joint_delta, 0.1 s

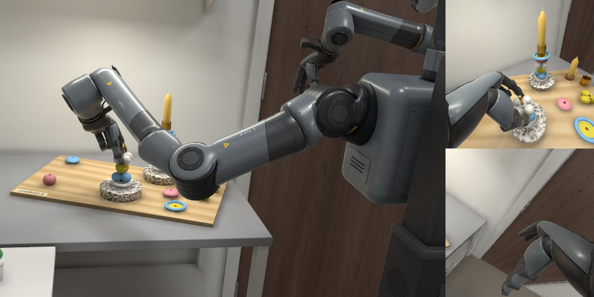R joints 101 38 -65 96 -110 93 -103, 498 86 1091, 0 0 -100, 100 0 0, 96, tips 17 -13 122, 29 106 123, 6 107 125, -18 107 121. L joints -10 60 39 85 90 -89 -15, 407 605 919, -7 -41 -91, -100 5 6, 21, tips 16 -20 123, 26 -72 125, 6 -44 66, -13 -42 59. Torso joints 606. Base. Camera -884 686 1382, 92 -25 -31, -22 -97 11

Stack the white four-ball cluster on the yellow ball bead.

R500501500501500500500500t500500500 L497505510510504492511507t500506500i500493500m500500501r500500501 B500500500
